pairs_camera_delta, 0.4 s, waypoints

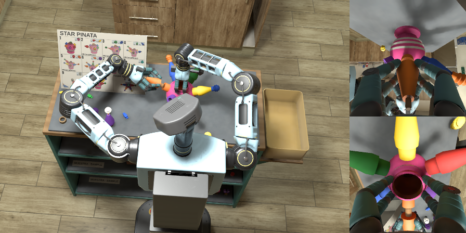R 32 -148 1895, -4 52 85, -15 84 -52, 54, tips 19 -35 131, 19 36 131, -19 35 131, -19 -35 131. L -85 -157 1911, 86 36 36, 14 -85 51, 25, tips 19 20 130, 19 -21 130, -19 -21 131, -19 22 131. Base. Camera 2566, 4 -52 -85

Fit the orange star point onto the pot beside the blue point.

R: position x=+0 y=+4 z=+6 rotation rx=-0.2 ry=+0.1 rz=-0.3 grip=-14 thumb thumb_x=+0 thumb_y=+12 thumb_z=-2 index index_x=+0 index_y=-19 index_z=-3 middle middle_x=+0 middle_y=-19 middle_z=-3 ring ring_x=+0 ring_y=+18 ring_z=-3 | L: position x=+10 y=+3 z=+5 grip=-15 thumb thumb_x=+0 thumb_y=-9 thumb_z=-3 index index_x=+0 index_y=+16 index_z=-6 middle middle_x=+0 middle_y=+17 middle_z=-6 ring ring_x=+0 ring_y=-18 ring_z=-6 | base forward=+0 left=+0 turn_left=+0.0
